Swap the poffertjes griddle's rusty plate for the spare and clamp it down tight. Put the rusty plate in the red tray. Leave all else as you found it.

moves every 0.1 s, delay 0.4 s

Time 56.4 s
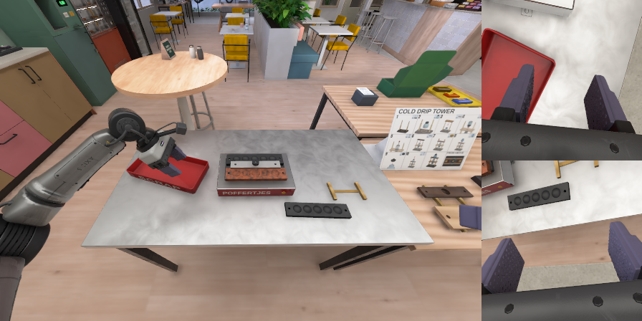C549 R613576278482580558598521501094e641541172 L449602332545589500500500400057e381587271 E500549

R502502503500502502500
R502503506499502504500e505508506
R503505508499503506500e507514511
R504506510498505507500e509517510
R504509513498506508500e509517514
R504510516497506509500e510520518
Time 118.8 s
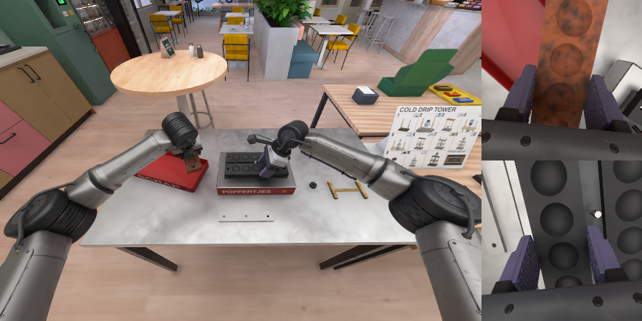C549 R520621342461592500500500600053e596578285 L448612357482591539590499543053e399587283 E500549

L489499502501490501500
hold
hold
L500498501500500500500
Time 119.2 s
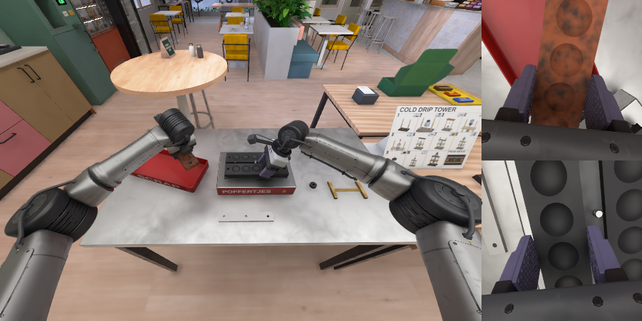C549 R520621342460592500500500600053e596578285 L439612358471591531572500569053e400586283 E500549

hold
hold
hold
L500499501
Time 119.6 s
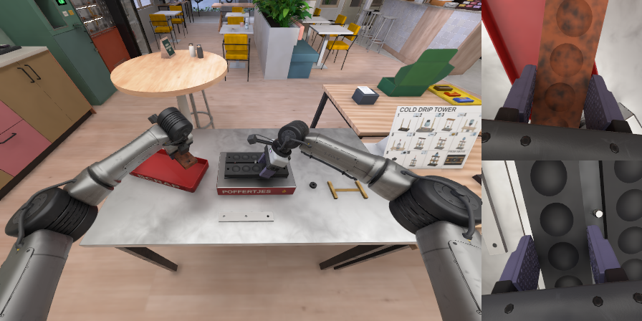C549 R520621342460592500500500600053e596578285 L438613358470590531570500571053e400586283 E500549

R500498502 L500498502
hold
L500498501501499501500
hold
hold
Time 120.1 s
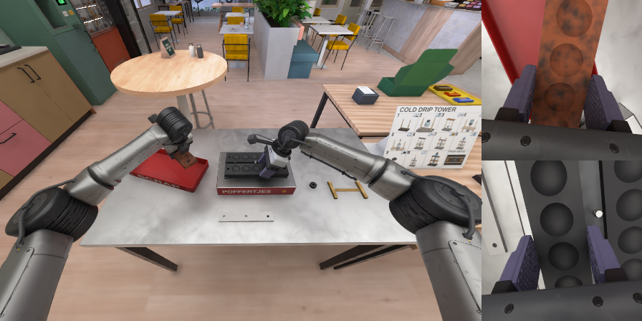C549 R520621342460592500500500600053e596578285 L438612359470590530570500571053e400586284 E500549

L492500502500493500500
L484501503500485500500
L480503504500481501500
L481507503501481501500
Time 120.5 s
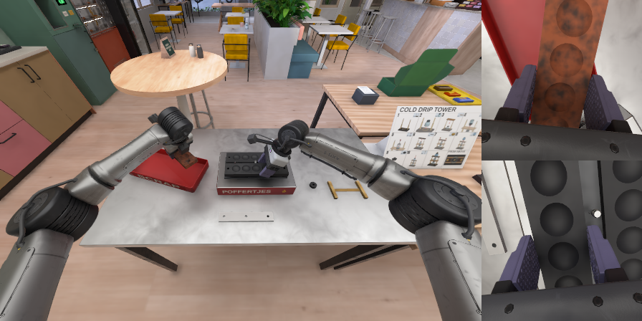C549 R520621343460592500500500600053e596578285 L438612359469590530570500572053e400586284 E500549

L482514503501481500500
L482522503500482500500
L487531503500487501500
L493538502501493501500
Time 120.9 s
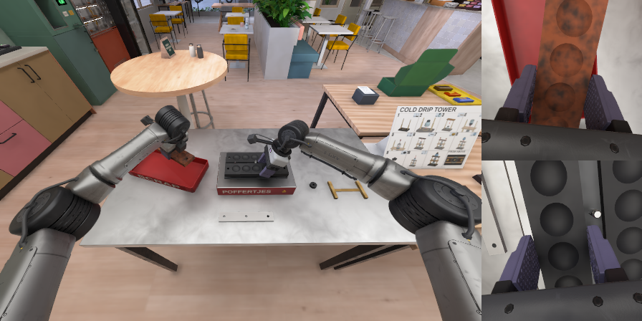C549 R520621343460592500500500600053e596578285 L430615360462590521549500587053e402587284 E500549

L497531500
L499519500
L500506501500500500500
hold
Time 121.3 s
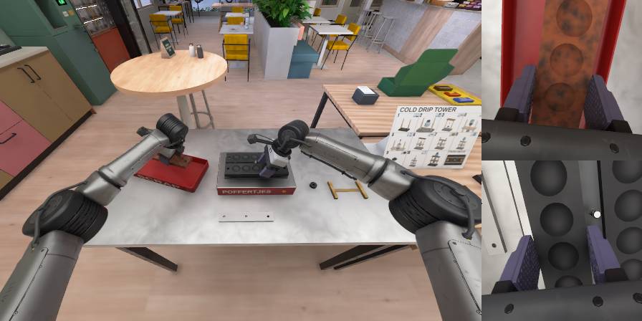C549 R520621343460592500500500600053e596578285 L425628361459590514531500595053e403593284 E500549

hold
L500498501500500501500
hold
L500499501
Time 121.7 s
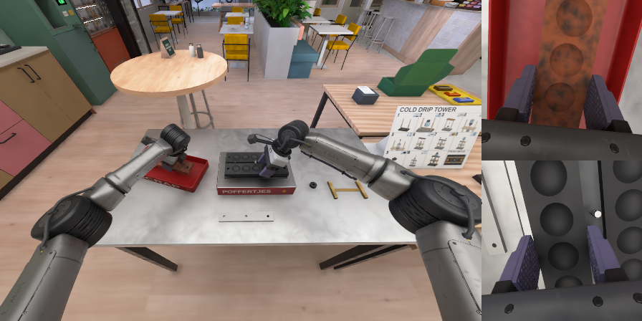C549 R520621343460592500500500600053e596578285 L425633361459590513530500595053e404595283 E500549

R500499501 L500501501
L500503500
R500500500 L500504500
L500504500
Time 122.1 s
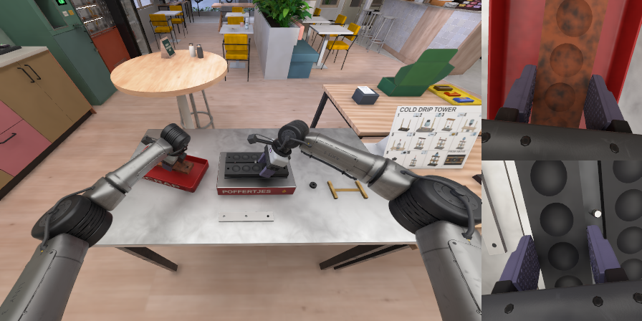C549 R520621343460592500500500600053e596578285 L425633361459590513530500595053e404595283 E500549

L500504501
R500500501 L500504501
L500505501
R500500501 L500505501
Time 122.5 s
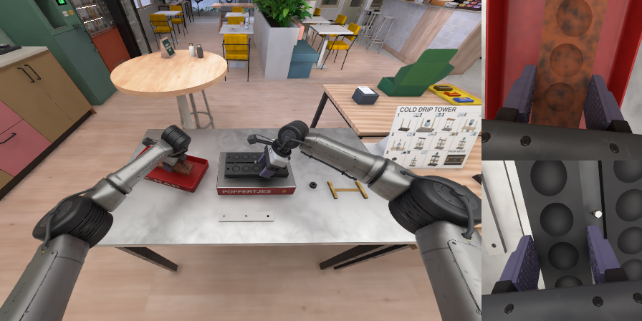C549 R520622342460592500500500600053e596578285 L425636360459590513530500595053e404596283 E500549

R500500501 L500504501
R500500501 L500503501
R500500501 L500504500
R500501501 L500504500
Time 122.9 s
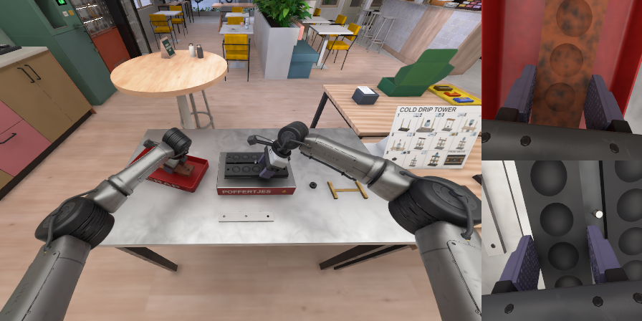C549 R520622342460592500500500600053e596579285 L425638360459590513530500595053e404597283 E500549

R500501500 L500504501
R500501500 L500504501500500500500
R500501501 L500504501
R500502501 L500504501
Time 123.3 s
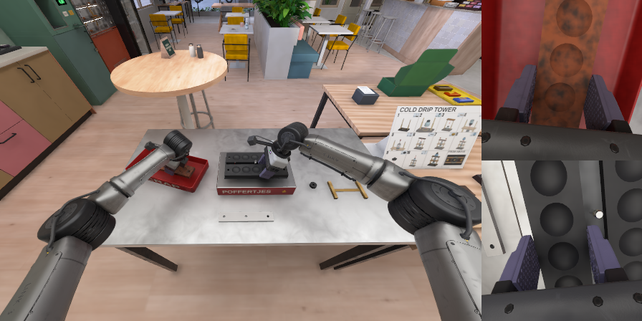C549 R520623343460592500500500600053e596579285 L425641360459590513530500595053e404599283 E500549

R500503501 L500503501
R500503501 L500501501
R500503501
hold
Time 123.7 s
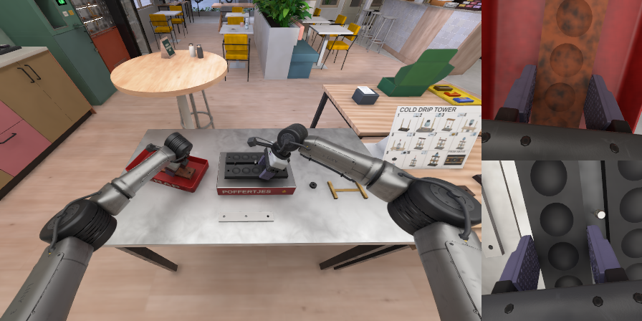C549 R520624342460592500500500600053e596580284 L425643360459590513530500595053e405600282 E500549

hold
R500499500500500501511 L500499500500500500512
R499500500500500500500 L499500500
hold
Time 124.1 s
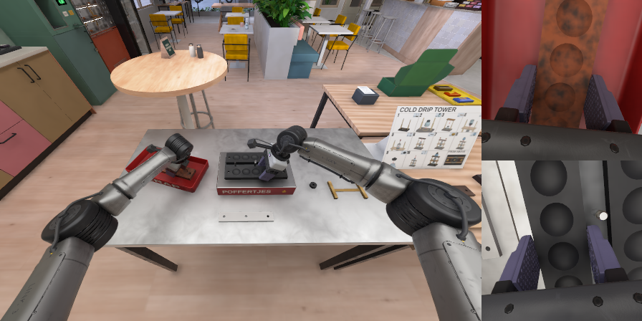C549 R520626343460592500500500600053e596581284 L425644360459590513530500595053e405600282 E500549

hold
R501501500 L500501500
hold
hold
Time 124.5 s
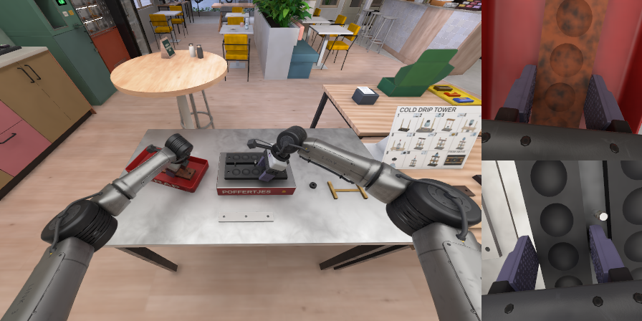C549 R520626342460592500500500600064e596581284 L424644360459590513530500595059e405600282 E500549

hold
hold
hold
hold
